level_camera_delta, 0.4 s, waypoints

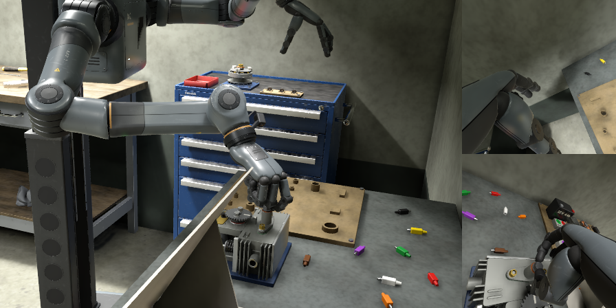R 88 416 904, 4 100 -1, 63 -4 -77, 2, tips 16 33 107, 25 59 109, 6 44 64, -13 41 57. L 211 160 1392, 0 100 0, -100 0 9, 96, tips 17 13 122, 29 -106 123, 6 -107 125, -18 -107 121. Base. Camera 522, 1 32 95, 100 -4 0

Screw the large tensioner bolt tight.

R500498499500517499503t500498500i500502500m500500501r500500501 L500500500 B500500500
